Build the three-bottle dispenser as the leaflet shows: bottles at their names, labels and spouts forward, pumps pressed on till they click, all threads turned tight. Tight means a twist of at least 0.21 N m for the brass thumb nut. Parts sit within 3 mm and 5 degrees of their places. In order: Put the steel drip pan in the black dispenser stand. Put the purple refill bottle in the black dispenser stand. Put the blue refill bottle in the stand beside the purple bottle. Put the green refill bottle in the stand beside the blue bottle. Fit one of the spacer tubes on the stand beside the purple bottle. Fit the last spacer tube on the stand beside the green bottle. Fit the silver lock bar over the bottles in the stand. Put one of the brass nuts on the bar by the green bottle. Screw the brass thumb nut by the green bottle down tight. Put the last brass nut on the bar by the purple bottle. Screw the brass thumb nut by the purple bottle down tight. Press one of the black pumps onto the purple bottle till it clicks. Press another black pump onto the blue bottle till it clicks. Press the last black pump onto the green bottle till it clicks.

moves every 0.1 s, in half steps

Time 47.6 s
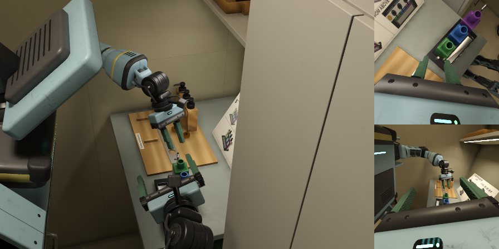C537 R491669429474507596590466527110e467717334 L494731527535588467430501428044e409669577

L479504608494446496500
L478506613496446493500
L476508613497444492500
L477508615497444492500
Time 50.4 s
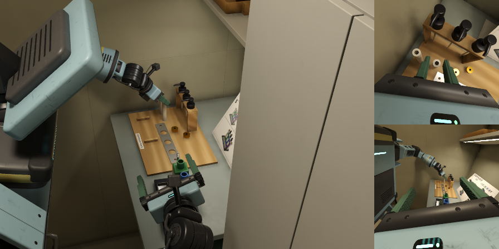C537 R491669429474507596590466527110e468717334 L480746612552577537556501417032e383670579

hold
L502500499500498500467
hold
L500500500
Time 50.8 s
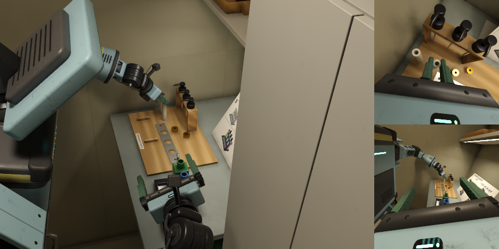C537 R491669429474507596590466527110e468717334 L480746612552577537557501418016e384670579

hold
hold
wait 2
L500490500
L500480500
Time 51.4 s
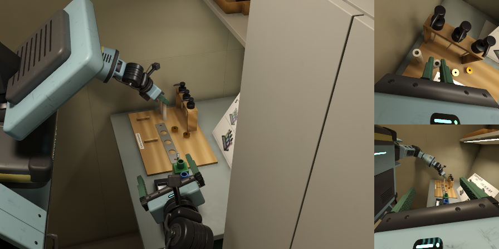C537 R491669429474507596590466527110e468717334 L480745612552577537557501418016e383670579

L500466500
L499454498
L502442487500502500500
L505436471500504500500
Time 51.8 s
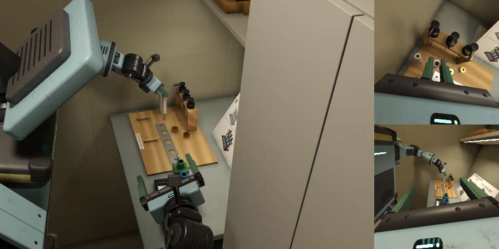C537 R491669429474507596590466527110e468717334 L480734610552577537556501417016e380669579

L509438451500504500500
L515442432500506500500
L518444416500508500500
L519446405500508500500
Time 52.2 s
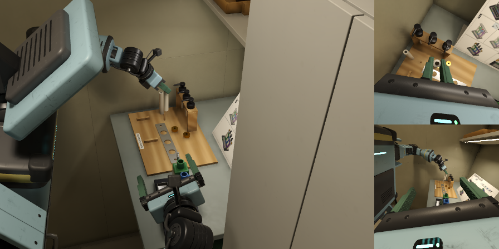C537 R491669429474507596590466527110e468717334 L484721594554577534552501415016e378667578

L519448399500508500500
L521450398500508500500
L522452400500508500500
L521454398500510500500
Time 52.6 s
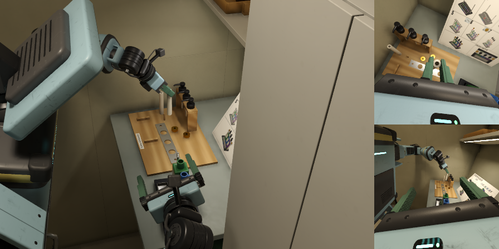C537 R491669429474507596590466527110e468717334 L488710571556577531547501412016e383667579

L520462396500510500500
L522474394500508500500e562494503
L523486391498508501500
L522492389500508500500
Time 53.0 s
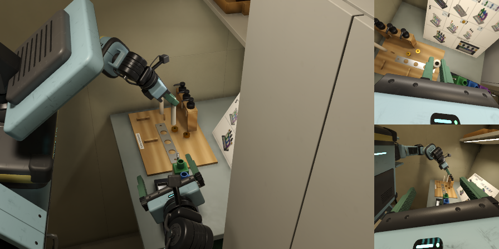C537 R491669429474507596590466527110e468718334 L493705547558577527541501409016e397666579

L522498387500508500500
L524500387500510500500
L524500389498510501500e601496469
L524500387498508501500e604492459
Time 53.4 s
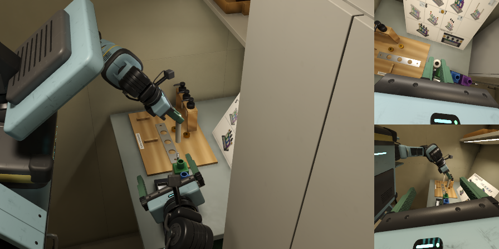C537 R491669429474507596590466527110e468717334 L498704522560577523535501406016e419666574

L522500387500508500500e604494451
L522502387500510500500e601498443
L522504389500510500500e598502434
L522506389500508500500e592502427
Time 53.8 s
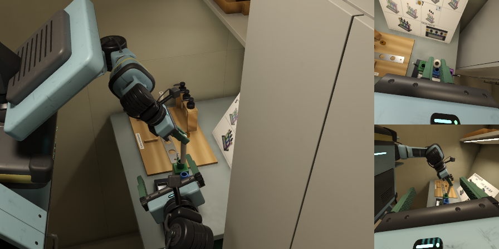C537 R491669429474507596590466527110e468718334 L503705497561577519529501404016e442666561

L522512389499508498500e584504422
L521522392498508501500e574510419
L519528405498508501500
L516524421500508500500
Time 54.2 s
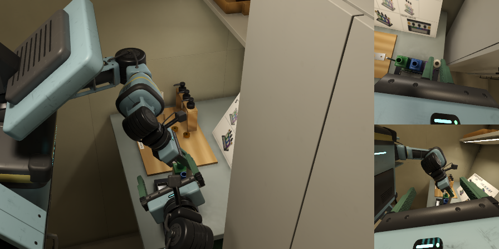C537 R491669429474507596590466527110e468717334 L508710475562577515523501403016e458668544

L511518444
L507512464499504498500
L503506482
hold
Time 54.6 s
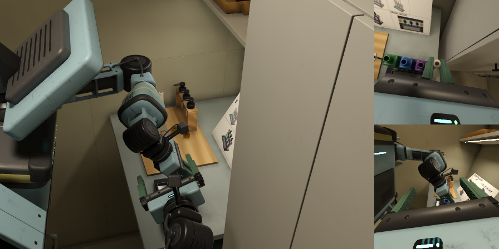C537 R491669429474507596590466527110e468717334 L509712468563576514521501402016e463670536

hold
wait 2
L503502501501500502500
L503504501
L500506500
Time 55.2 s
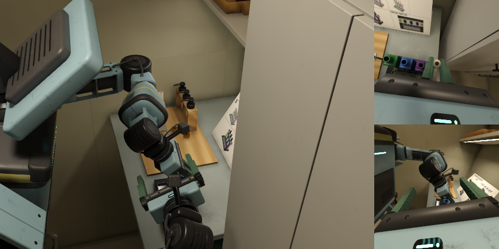C537 R491669429474507596590466527110e468717334 L509713468562577514521501402016e463670536

L500510500
L500512500
L501512502
L500512500
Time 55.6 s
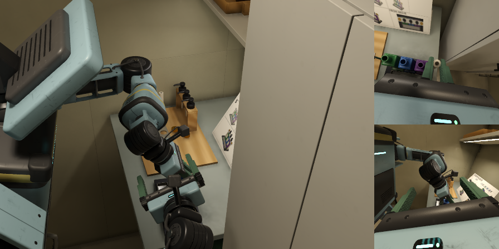C537 R491669429474507596590466527110e468717334 L509715468562577514521501402016e463671537

L500512500
L500510500
L500510500
L500510500
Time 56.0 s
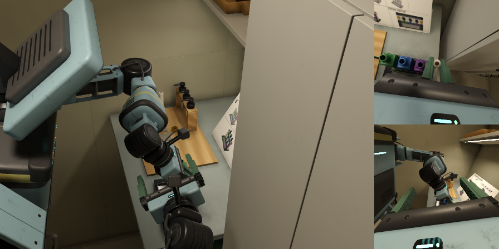C537 R491669429474507596590466527110e468717334 L509717468562577514521501402016e463673536

L500510500
L500500500
hold
hold
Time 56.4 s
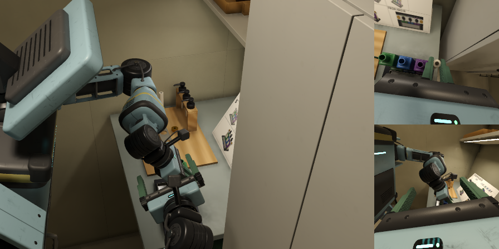C537 R491669429474507596590466527110e468717334 L509718468563577514521501402016e462673536

hold
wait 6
L503500501
L501502502
L499502503500498500500
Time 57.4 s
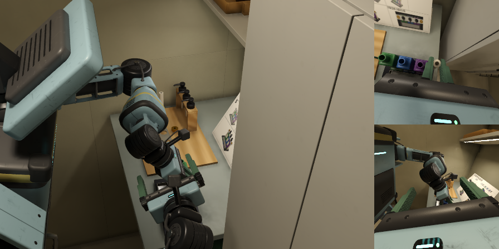C537 R491669429474507596590466527110e468717334 L510718468562577514521501402016e462673537

hold
L498502501
hold
L497504499
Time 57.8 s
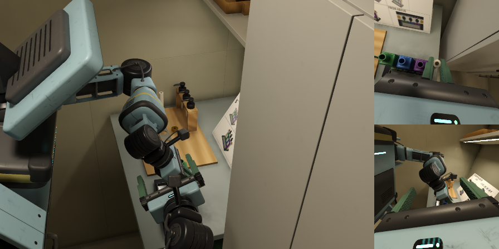C537 R491669429474507596590466527110e468717334 L509718469563577514521501402016e462673537

L499504498
L501504497
L502506499
L503506501
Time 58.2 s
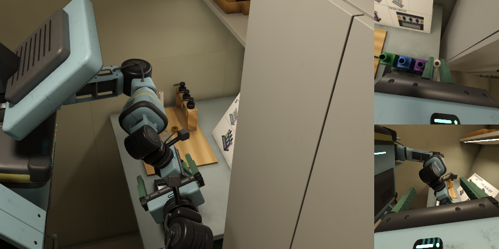C537 R491669429474507596590466527110e468717334 L509718468563577515521501402016e463673536

hold
L500506500
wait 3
L501508497
L502508499
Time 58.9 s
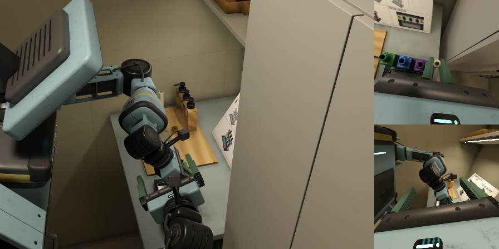C537 R491669429474507596590466527110e468717334 L509718468563577515522501402016e463673536

L503508501
hold
L501508504
L499510503
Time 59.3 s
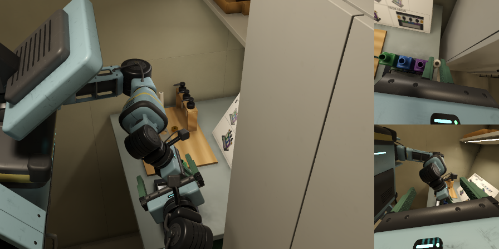C537 R491669429474507596590466527110e468717334 L509718469563577514521501402016e462673537

hold
L498510501
L499510498
hold
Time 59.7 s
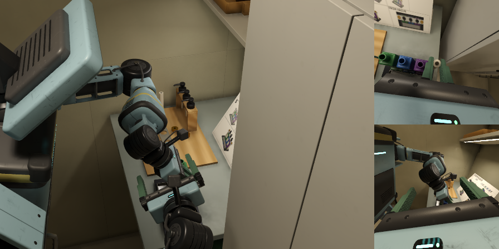C537 R491669429474507596590466527110e468717334 L509718469563576514522501402016e462674536

L501512497
L502512499
L503512501
L503514501
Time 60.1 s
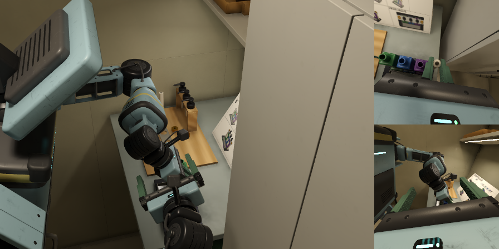C537 R491669429474507596590466527110e468717334 L509718468563576515522501402016e463673536

L501514502
hold
hold
L502514499
L501514497
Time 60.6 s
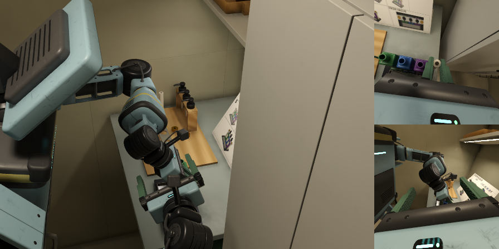C537 R491669429474507596590466527110e468717334 L509718468563576515522501402016e463674536

L502514499
L503514501
L503516503
L501516504
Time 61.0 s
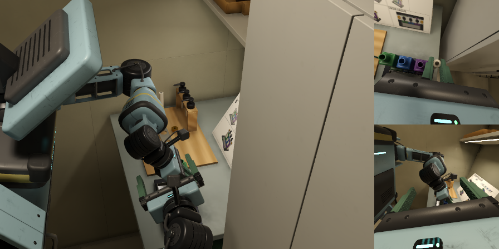C537 R491669429474507596590466527110e468717334 L509718469563576514522501402016e462674536

L499516503
hold
L498516501
L497518499
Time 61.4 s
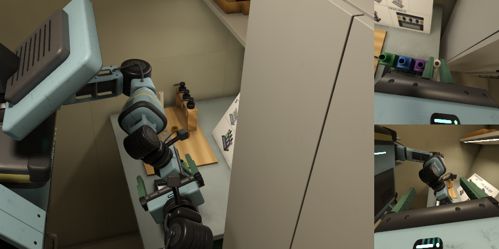C537 R491669429474507596590466527110e468717334 L509718469564576514522500402016e462674537

L499518498
L501518497
L504520499
L504520501
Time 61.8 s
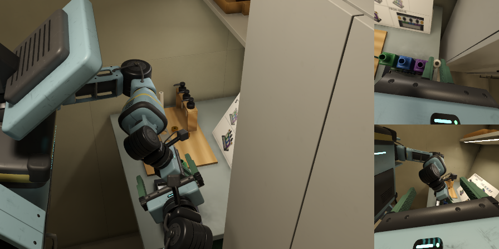C537 R491669429474507596590466527110e468717334 L509718468563576515522501402016e463674536

L501520502
hold
L498520501
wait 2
L500518500
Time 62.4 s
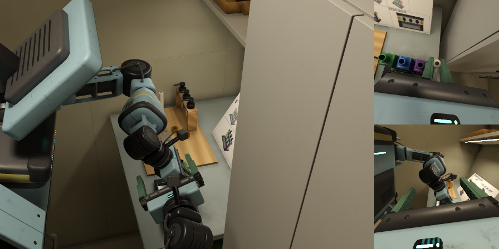C537 R491669429474507596590466527110e468717334 L509718469564576515522501402016e462674536

L500514500
L498508501499500503500
L498504501
L498500501
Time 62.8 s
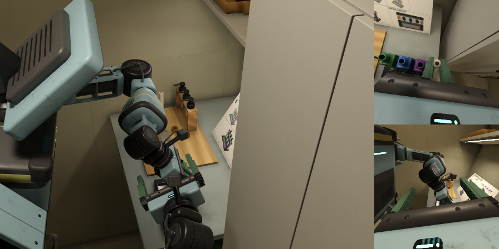C537 R491669429474507596590466527110e468717334 L509718469563576514522500402016e462674537

L500496500500500500500
hold
L500498500
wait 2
L500502500
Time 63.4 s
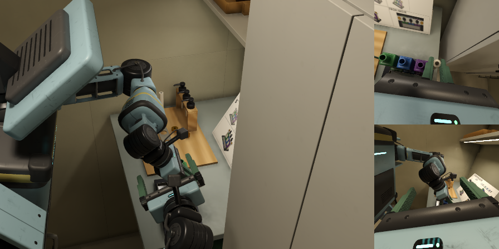C537 R491669429474507596590466527110e468717334 L509717469564576514522500402016e462674537

L500504500
L500506500
L500508500
L500510500
